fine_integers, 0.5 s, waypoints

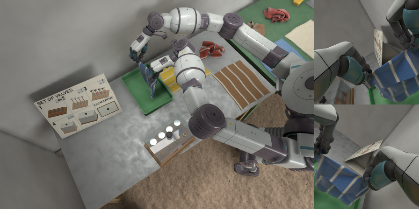R 1000 -175 236, 14 19 -97, 59 77 24, 0, tips 21 47 153, 26 66 155, 6 62 155. L 873 -70 238, 29 27 -92, -67 -63 -39, 0, tips 20 -49 154, 31 -64 156, 6 -62 154. Base. Camera 611 533 1268, 17 -39 -91, -96 -27 -6
99998,-17489,23583,9840,28863,3519,0,2062,4707,15345,2592,6565,15462,601,6195,15465,87329,-6956,23778,-25408,10904,-2286,0,2004,-4866,15352,3116,-6430,15550,633,-6236,15420,0,0,0

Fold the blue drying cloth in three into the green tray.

98398,-19118,23214,9692,28922,3533,0,2519,7804,14016,2904,4487,14507,657,5121,14884,85570,-8831,23377,-25440,10840,-2269,0,2468,-8010,14015,2803,-4137,14540,674,-5332,14922,-8,21,-2
